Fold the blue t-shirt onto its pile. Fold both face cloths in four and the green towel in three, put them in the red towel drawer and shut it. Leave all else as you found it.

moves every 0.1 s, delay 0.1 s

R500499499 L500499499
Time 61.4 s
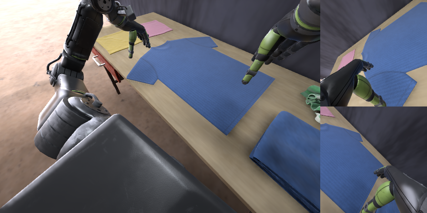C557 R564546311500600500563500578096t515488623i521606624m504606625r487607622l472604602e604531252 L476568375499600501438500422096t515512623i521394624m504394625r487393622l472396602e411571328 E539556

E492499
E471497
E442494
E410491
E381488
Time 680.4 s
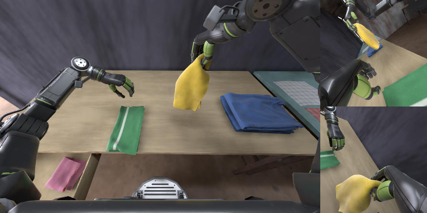C549 R540550344506600508460495592004t511541622i523558626m505563626r487556622l472556609e609540291 L453596353531595500405531501031t515476624i521430625m504430625r488430621l472428610e392576289 E500549

R528508502496509498500l501499500 L488496493500499504500
R527509502496509498500 L488497493500499504500
R526510502497509498500 L487497493500500503500
R525512501499509497500 L486498492500500503500
R524513499501508496500 L485498492500500503500
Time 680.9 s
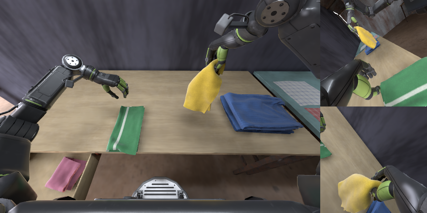C549 R555556345510600500476502597004t511541622i523558626m505562626r487556622l473555609e614542286 L446595349525597500403525500031t515476624i521430625m504430625r488430621l472428610e388574285 E500549

R524514498502508496500e511504487 L485499491500500503500
R524515499502508496500i497481492e511505487 L484499491
R523514499501508496500e509505489 L484499491500500502500
R522515499501508496500 L484499491500500503500
R518516499501508496500t508529486i494484493 L484499491500500503500
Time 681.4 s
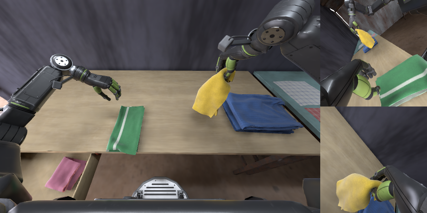C549 R568564345517599500492501600003t511541623i527555625m505563626r487556622l473555609e620545280 L437594345521598500402521500031t515476624i521430625m504430625r488430621l472428610e383572280 E500549

R511517499501507495500 L484498491500500503500e492493491
R501518499501504492500 L483499491500500503500
R492519499501502489500i495483492m500488495 L482499492500500503500
R484520499500500488500 L481499492500500503500
R480520499500500488500 L481499492500501503500
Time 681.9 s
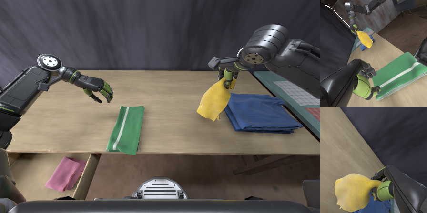C549 R570575345531595500500500600003t509541622i523556625m505563626r487556622l473555609e617548284 L428594341515599500401515500031t515476624i521430625m504430625r488430621l472428610e379569275 E500549

R478520499500500488500 L483499492500501503500
R477519499501500489500 L486499493500500503500
R476518499501500491500 L489499494
R476516498500500493500e476497521 L491499495500500501500
R476515499500500494500e475487519 L493499496500500501500
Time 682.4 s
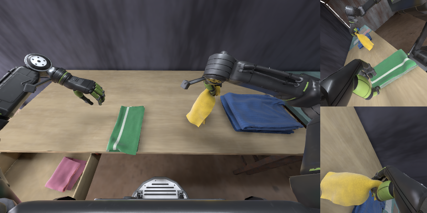C549 R557587345551586500500500600003t509541622i522556625m504563626r487556623l473555609e605549297 L419594337510599500401510500031t515476624i521430625m504430625r488430621l472428610e377568271 E500549

R475514499500500494500e472484519 L494499497500500501500
R475514499500500494500e470484518 L495498497500500501500
R475514499500500494500e467483517 L495499497500500501500
R476515499500500494500e463484516 L495499497500500501500
R476514498500500494500e461484514 L494498497500500501500
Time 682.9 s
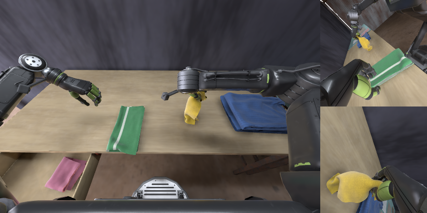C549 R544594345559580500500500600003t509541623i522556625m504563626r487556623l473555609e587540306 L416595336509600500400509500031t515476624i521430625m504430625r488430621l472428610e376567269 E500549

R475515498500500494500e460489513 L495498497500500501500
R475514499500500494500e461499512 L495498497500500501500
R476514499500500495500 L496499497500500501500
R476514499500499496500 L497499498
R475514499501499497500 L497498499
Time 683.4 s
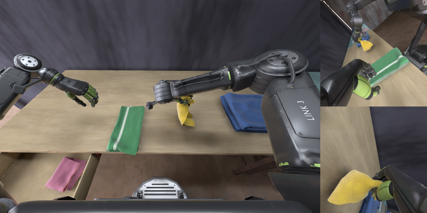C549 R531602345568573500500500600003t509541623i522556625m504563626r487556623l473555609e568540312 L413595335507600500400507500031t515476624i521430625m504430625r488430621l472428610e376567268 E500549

R475514499501500497500 L497498499
R475513499500500497500 L497499499
R475513499500500497500 L497499499
R475513498501500498500 L497499499
R475513499501499498500e473522499 L498499499e500499501
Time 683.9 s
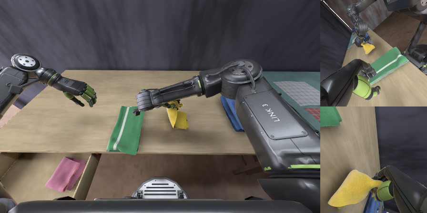C549 R517610345572569500500500600003t509541623i522556625m504563626r487556623l473555609e551548314 L411595335507600500400507500031t515476624i521430625m504430625r488430621l472428610e376566268 E500549

R475514499500499497500e475531498 L498498498e500499501
R476513499500500497500e475533496 L498498499e500499500
R479511499501500498500e478529494 L497499499
R482510498501500498500e479521494 L498499499
R487507498e483513495 L499498499
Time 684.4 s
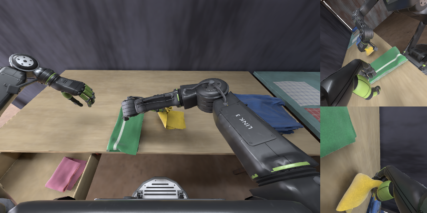C549 R504618345576565500500500600003t509541623i522556625m504563626r487556623l473555609e538563311 L409595335508600500400508500031t515476624i521430625m504430625r488430621l472428610e375566268 E500549

R492505499e489510496 L500499498
R496501499
R499500499500499500500 L501499499
hold
hold
